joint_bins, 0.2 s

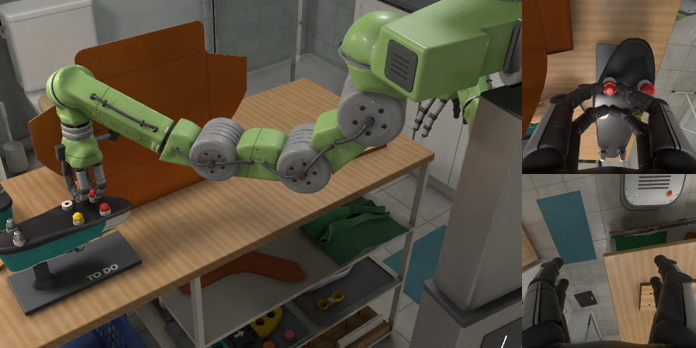R joints 24 -30 84 61 114 155 0, 415 -343 113, 0 0 -100, 0 100 0, 126, tips 18 -74 147, 18 74 147, -18 74 147, -18 -74 147. L joints 49 39 36 39 117 148 82, 454 642 185, -2 6 -100, -98 -20 1, 13, tips 19 15 146, 18 -14 146, -18 -7 143, -18 6 143. Torso joints 746. Base. Camera -613 790 982, 71 -38 -59, -47 -88 1

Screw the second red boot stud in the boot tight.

128 128 128 128 128 128 128 255 128 128 128 128 128 128 128 128 128 128 128 128 128 125 138 119 144 114 52 1 128 128 128 128 128 128 128 128 128 128 128 128 128 128 128 128
